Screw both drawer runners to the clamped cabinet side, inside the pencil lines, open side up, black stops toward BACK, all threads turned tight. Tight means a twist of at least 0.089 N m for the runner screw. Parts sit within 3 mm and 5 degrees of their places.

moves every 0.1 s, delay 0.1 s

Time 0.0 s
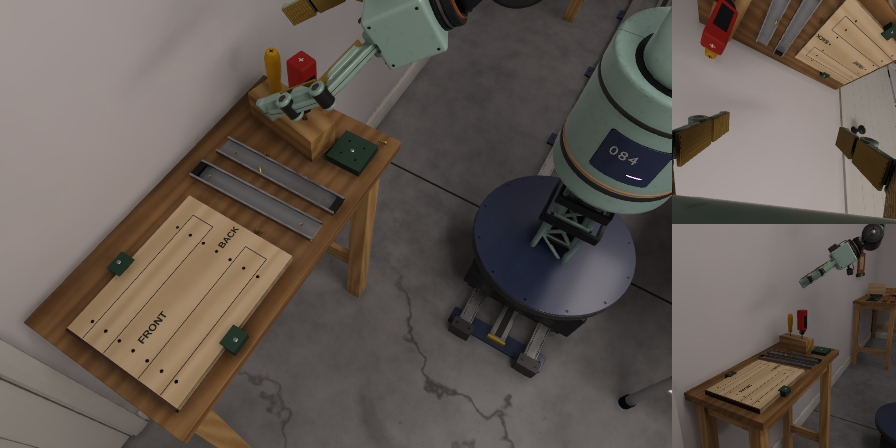C560 R480633392416553509489499401176e604486409

hold
B502500494
B509500479
B517500461
B523501447
B524501442
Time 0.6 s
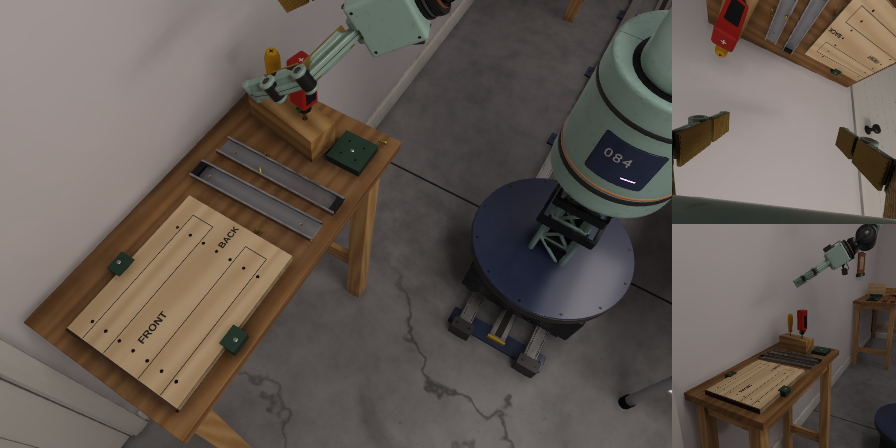C560 R475634402416553515482499402176e600486409

B522502446
B516502460
B508501481
hold
hold
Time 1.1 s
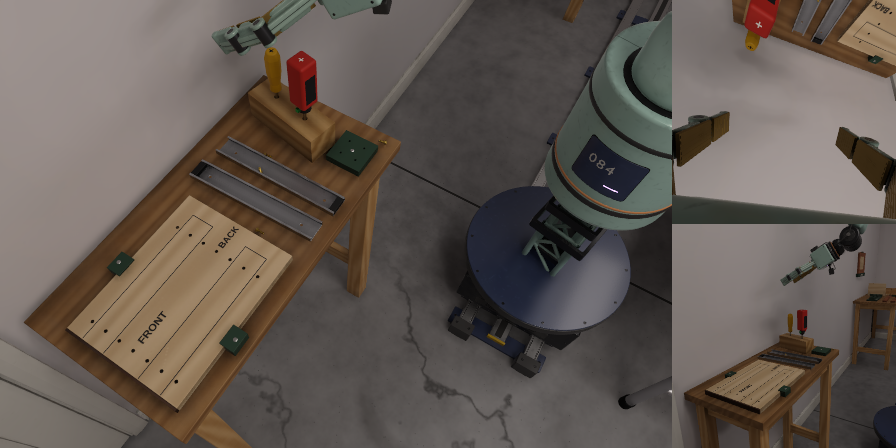C560 R467634422419553526469499405176e591486413

hold
hold
hold
R499507486499501498460
R498516472498503495460
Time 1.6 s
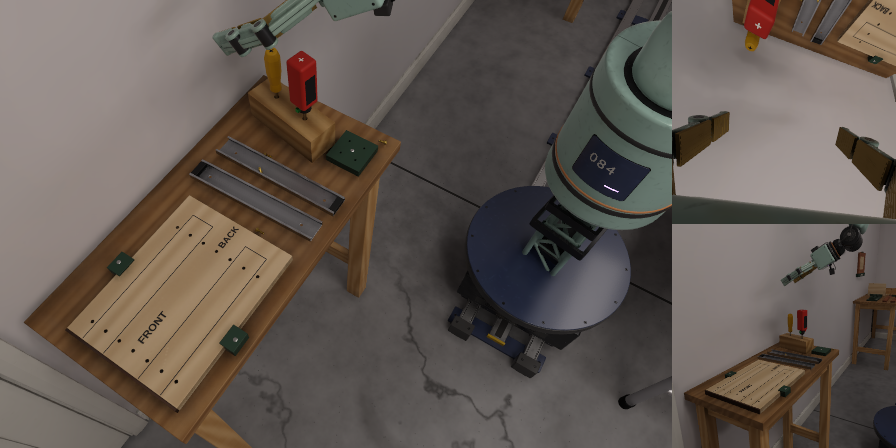C560 R467634421419553526468499405176e591486412

R498530460497504493460
R498542459496505492460
R498552462496505491460
R499557466496505490460
R499559472495504490460
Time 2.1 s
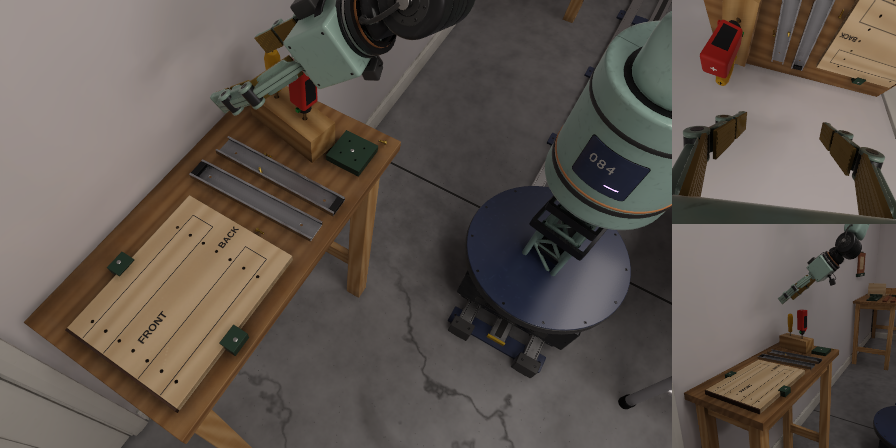C560 R466650404428563530461499408130e580493399

R498561476495504491460
R498562480495504491462
R498561482495504491500
R497555488495503491500
R496547492496502493500
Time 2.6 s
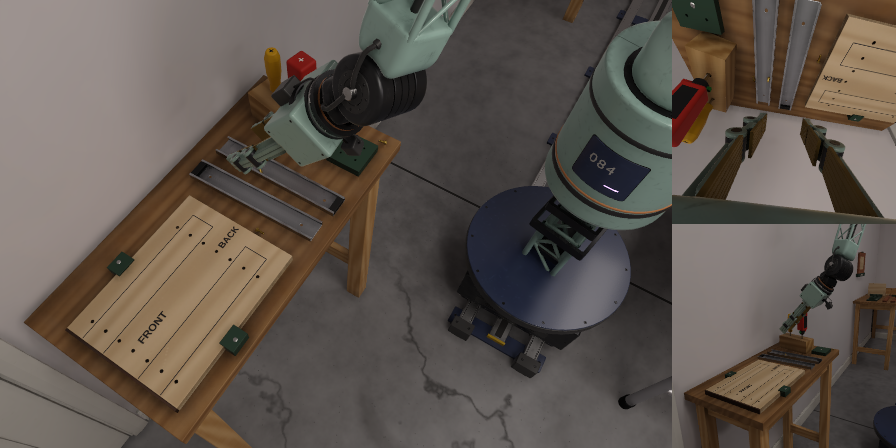C560 R466684391443576531452500412063e560511385

R496538497497502495500
R496530500497501497500
R497523502
R497516502
R498508500
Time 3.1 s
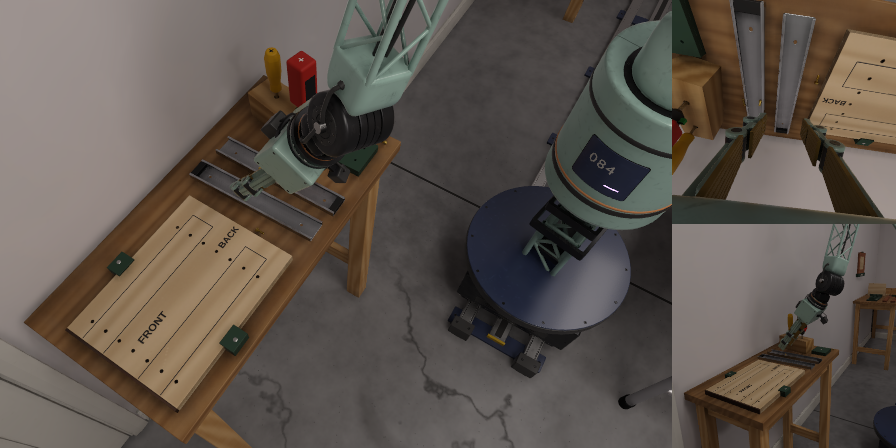C560 R464702390450581530449500414063e548523382

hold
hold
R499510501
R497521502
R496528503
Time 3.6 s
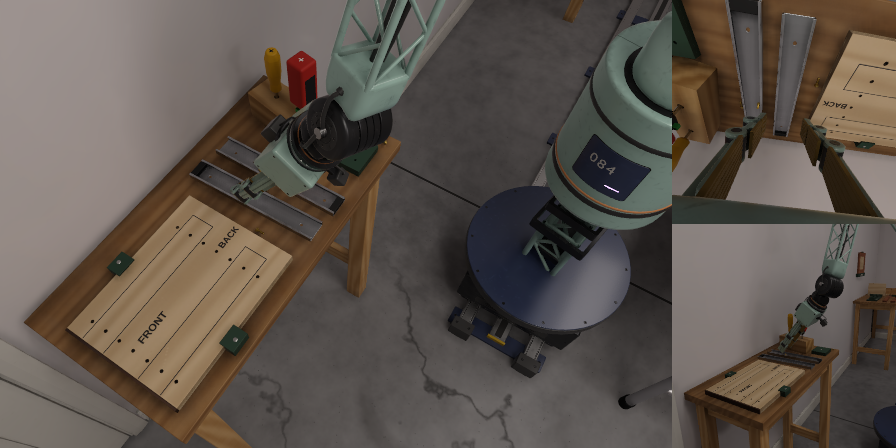C560 R463705391449581529449500414063e545525382

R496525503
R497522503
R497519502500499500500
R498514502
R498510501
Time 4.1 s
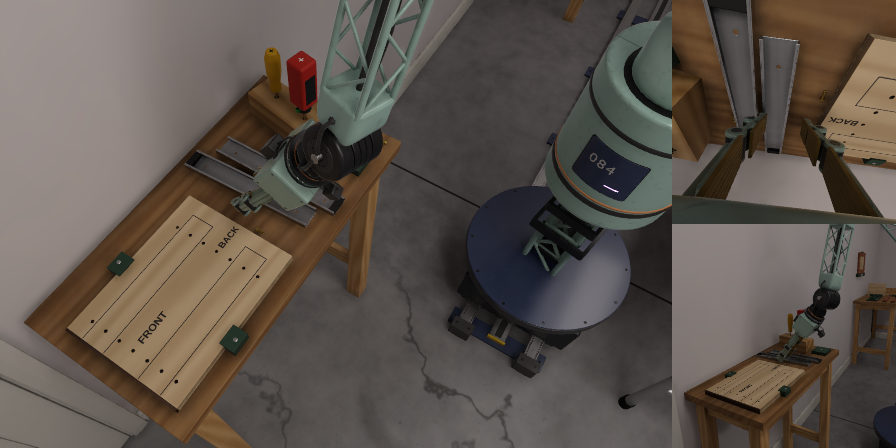C560 R461717392449581530450500413064e537535380

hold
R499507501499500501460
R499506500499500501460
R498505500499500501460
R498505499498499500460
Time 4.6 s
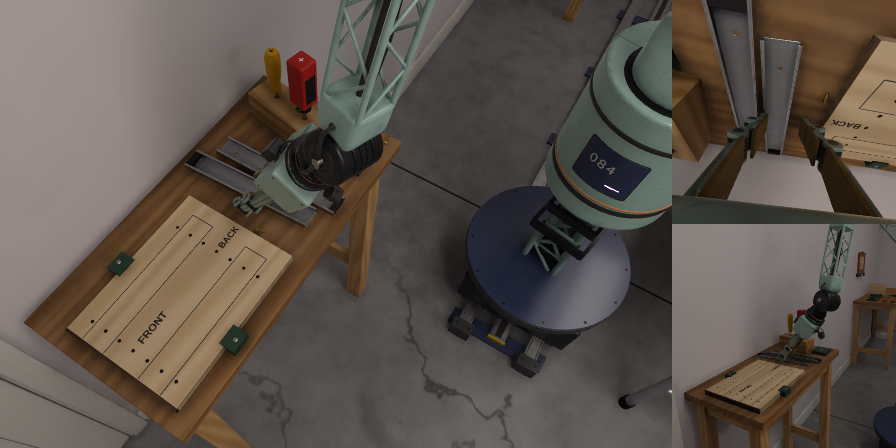C560 R462718392449580531450502414053e536537379

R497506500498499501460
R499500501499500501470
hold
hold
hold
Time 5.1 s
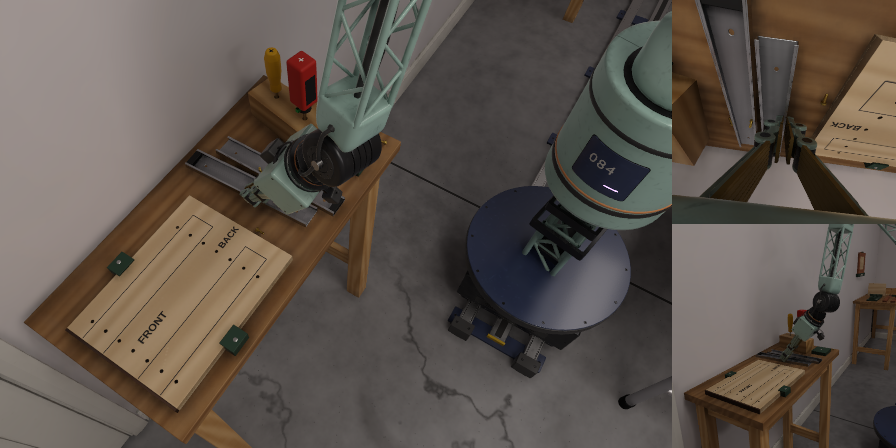C560 R461719392449581530450500413004e535538379

hold
R501499494
R502499488
R502499484
R502499485
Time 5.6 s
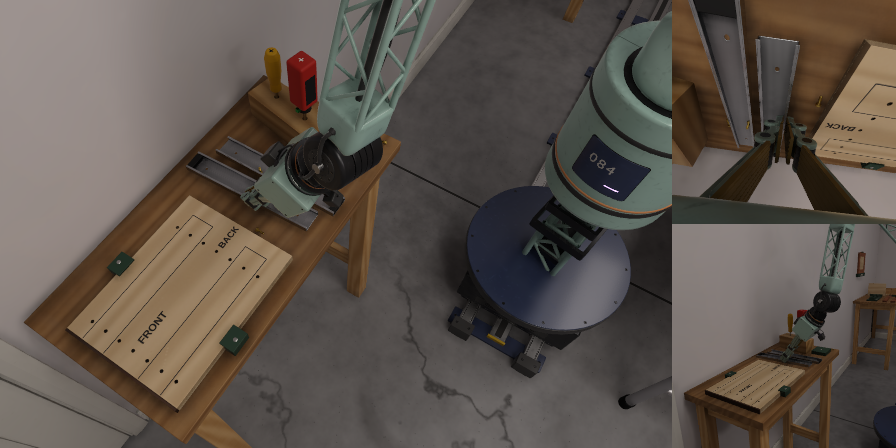C560 R461719389449581530450500413003e536538378

R501499491
R501499497500500500510
R500500500499500500509
hold
hold
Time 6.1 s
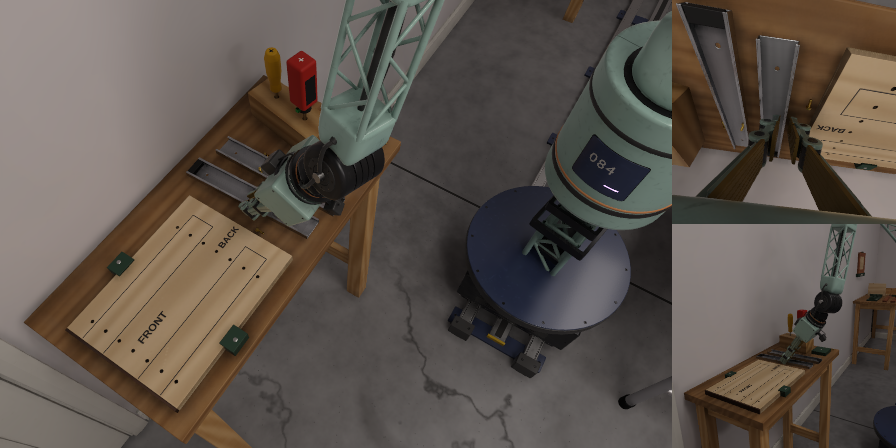C560 R462719386449581530450500414016e537538375

R500499500
R500494500
R500489501500500500520
R498488505
R496490509500499500540
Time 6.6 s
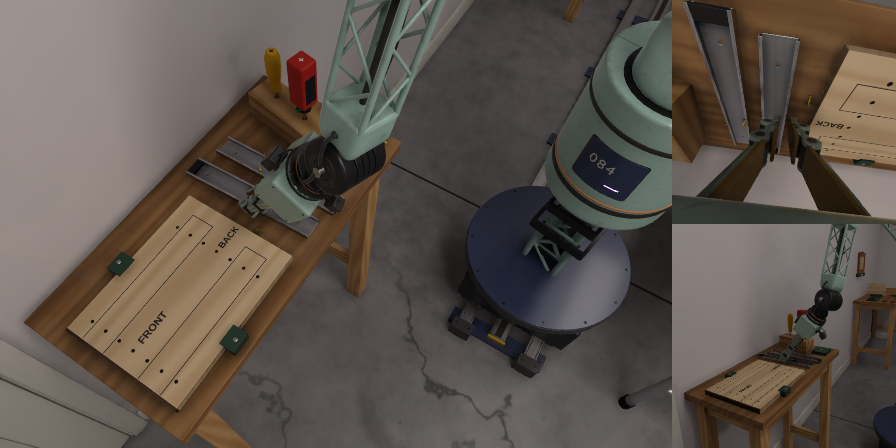C560 R462716386449581529450500414019e538536376

R494493513500499500538
R495495514500498500500
R495498513
R496500510
R498500506
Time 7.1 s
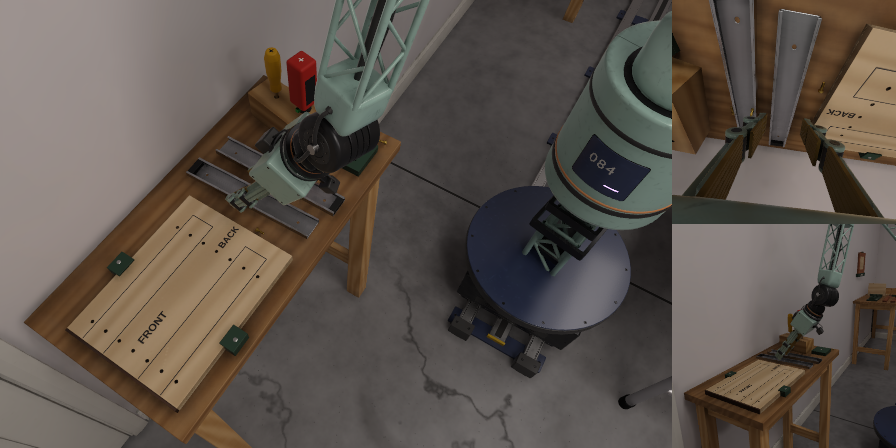C560 R459713393448581528452500412063e538533382

hold
hold
hold
R500503500501501500500
R501506500
R501510500500501500500
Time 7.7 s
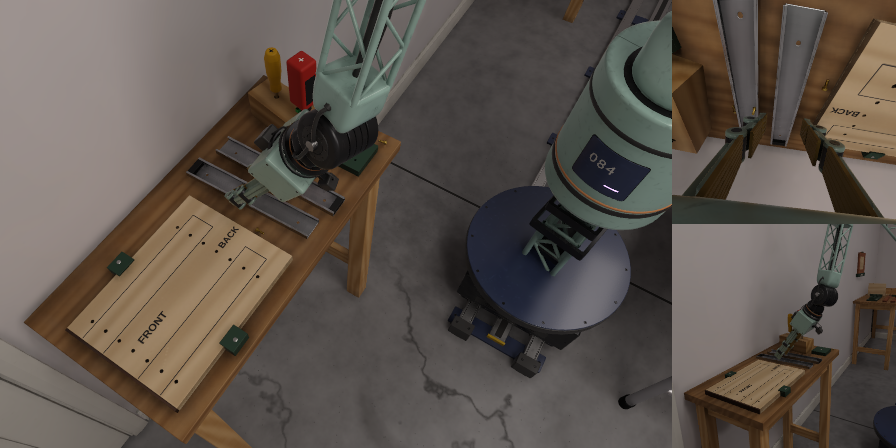C560 R459713394449581529451500413063e538533383

R500512500
R499511500
R500509500
R501504500
hold
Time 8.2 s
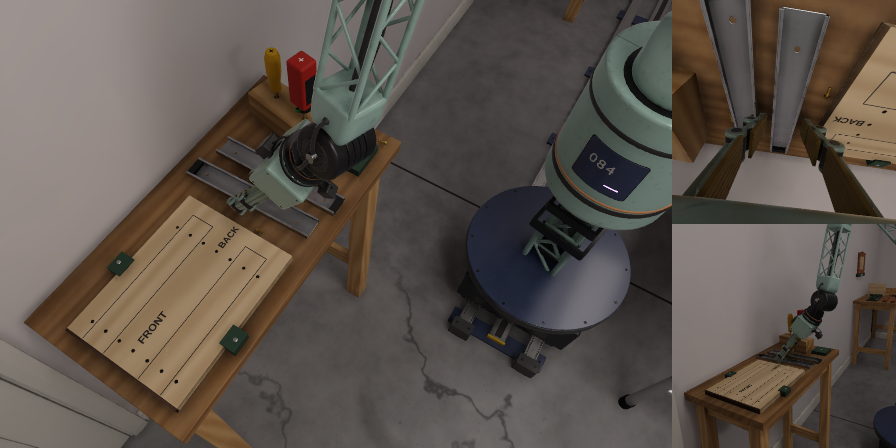C560 R459719394449581529450500413063e535538381

hold
R499500500500500500460
R499500500500500500460
R500500500500500500460
R500499500500500500460
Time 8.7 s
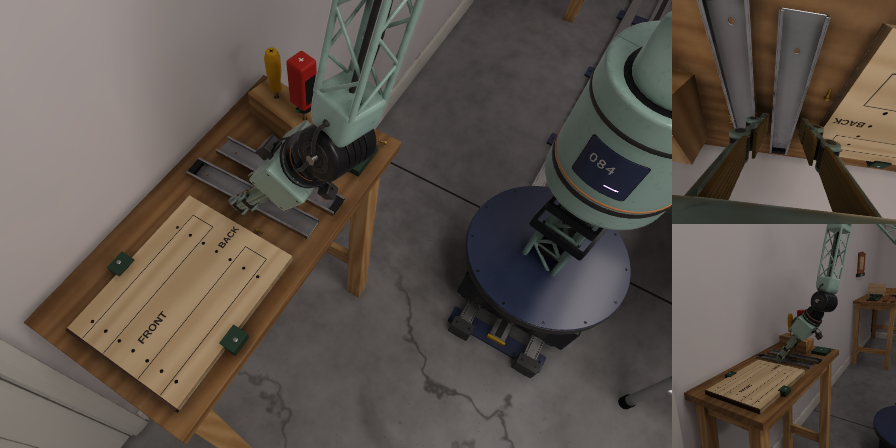C560 R459719394449581529450500413049e535538381

R500500500500500500460
R500500500500500500490
R500500500500500500490
R500500500500500500490
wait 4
R500491500
R500483499500501500500
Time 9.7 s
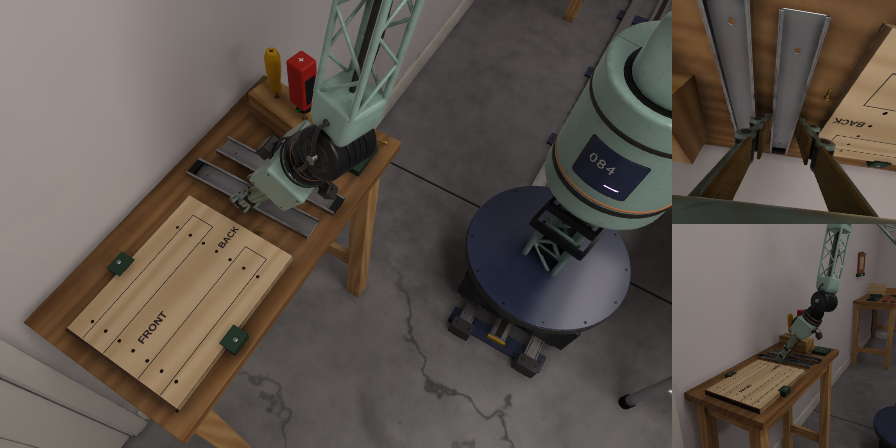C560 R459719394449581529450500413044e535538381

R499476495500505500500
R497476490500510500500
R496480484501514500500
R496484480501516500500
R494489476501518501500
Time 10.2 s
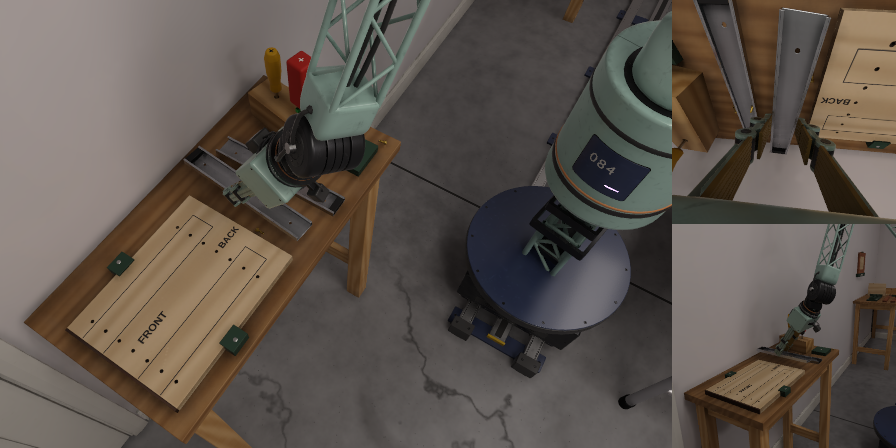C560 R458708389454581536438500422044e541532379

R493490473501519501500
R492491470501520501500
R491492465500523501500
R490492461500526502500
R489494457500528502500
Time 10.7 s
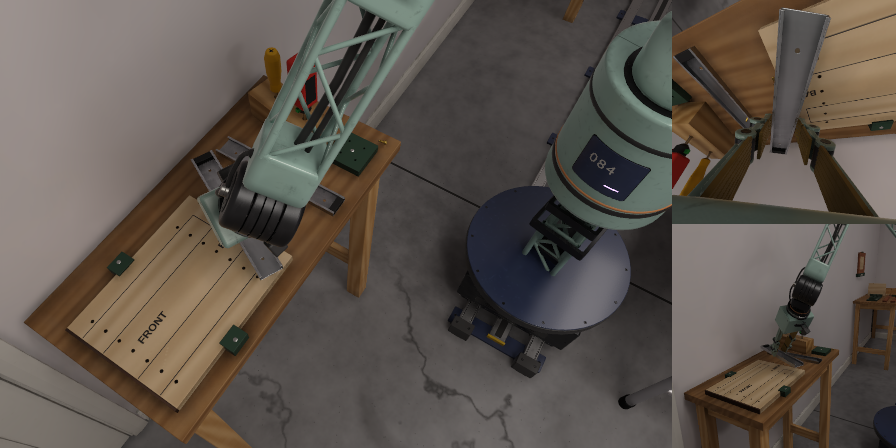C560 R454703374472581551413501451044e541539366

R489496456500528502500
R489498457500527501500
R490499459501526501500
R490501462501525502500
R490502464501524502500
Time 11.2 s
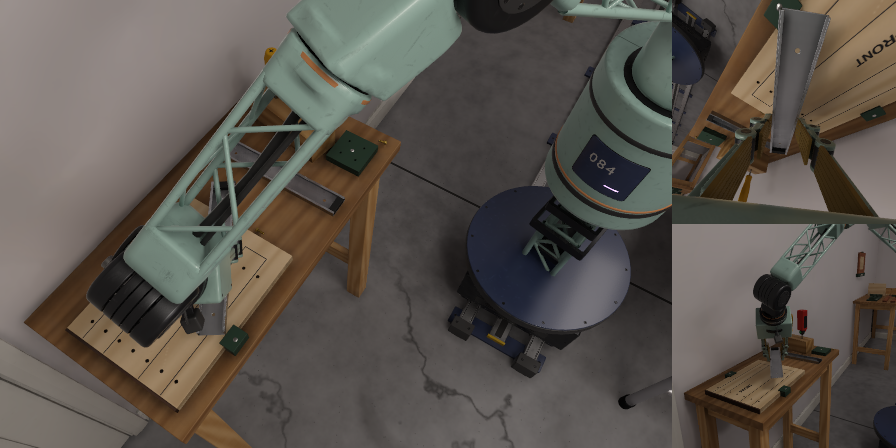C560 R450701351501581559400502500044e533562352

R490504466500523502500
R490506469500521501500
R492508473501520501500
R493510477501518501500
R494513482501516501500
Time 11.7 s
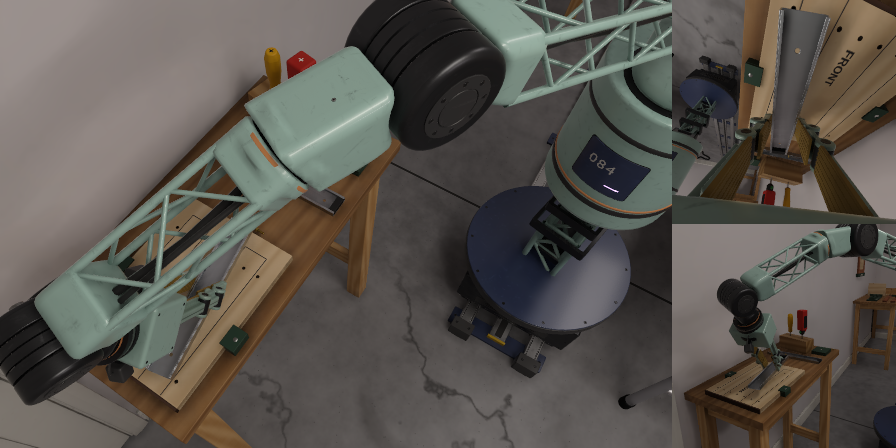C560 R446703334523581554408501538044e523593346

R495515487501513500500
R497517494501508500500
R499517500502504500500
R500511502
hold
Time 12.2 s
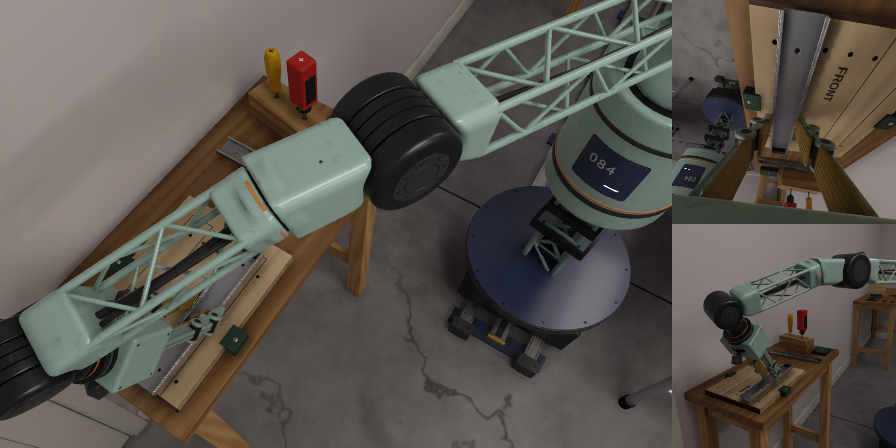C560 R445711328531581550415501553044e518621345

hold
hold
hold
R499503502
R499507503
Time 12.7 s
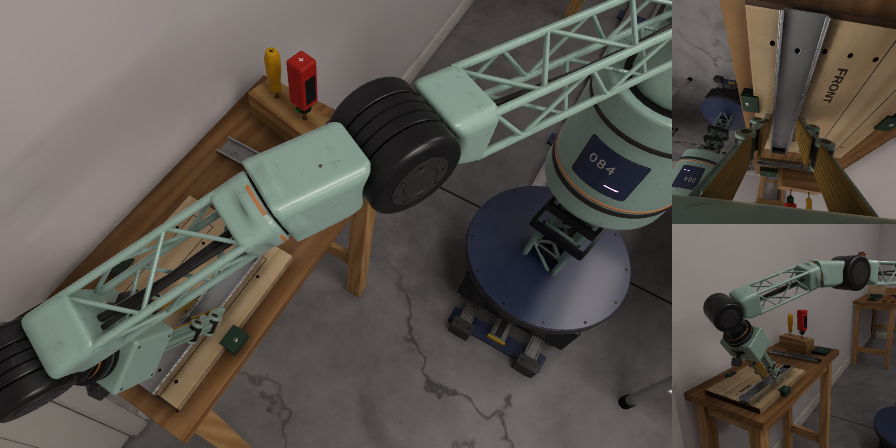C560 R445711329531581550415500553044e518622345

R499508502
R500505501
R500502500
R500501500
hold
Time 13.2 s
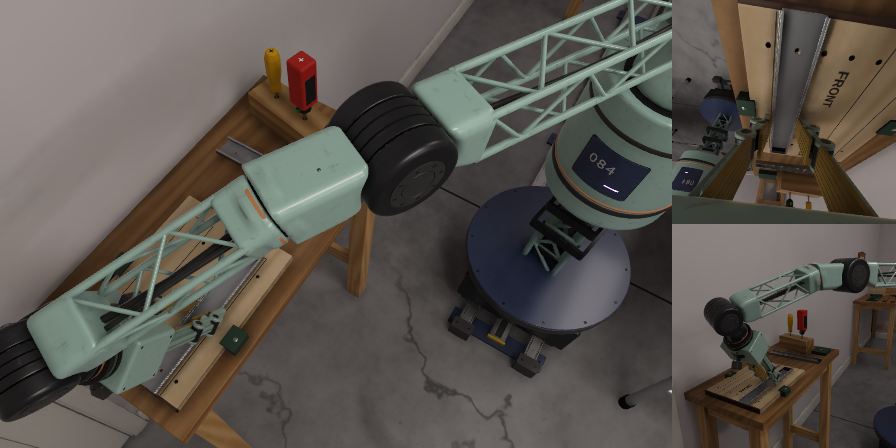C560 R444714329531581550415500553044e518624346

hold
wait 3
R501500499
hold
hold
hold
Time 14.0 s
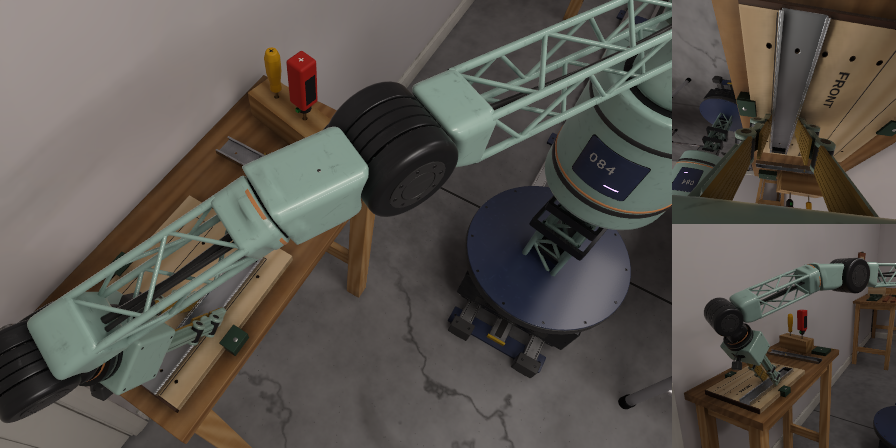C560 R444715329531581550415500553044e518624345

R500500500500500500512
hold
hold
hold
hold
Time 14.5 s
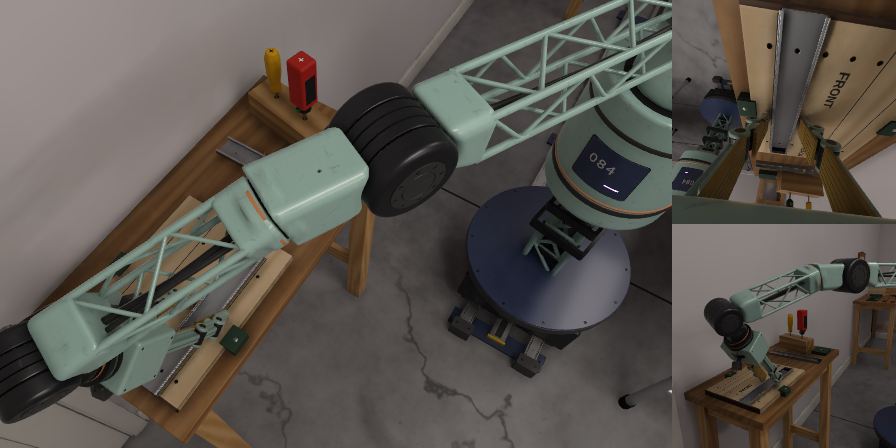C560 R444715329531581550415500553056e518624345

hold
R500492500
R500484501
R501474505501500500500
R503472513502500499460
R507474530504500497460
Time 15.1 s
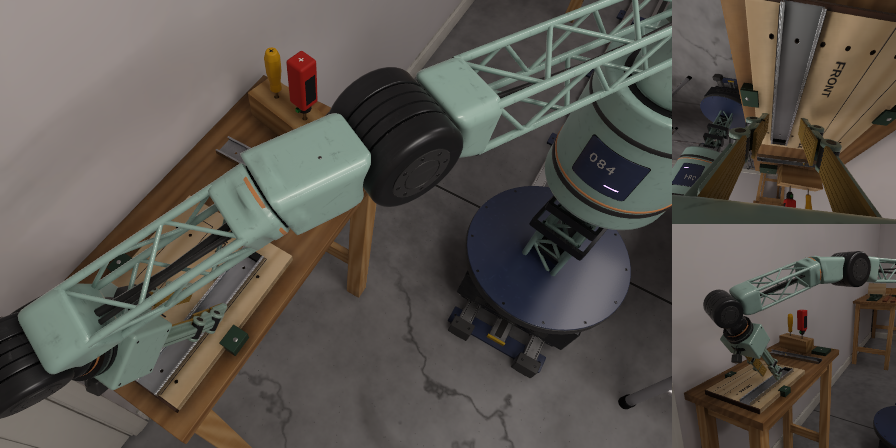C560 R445708330531580551415500552056e518619346

R510479546506500496461
R512485556507500495500
R513489559507500495500
R513493561508500495500
R513495561508500495500
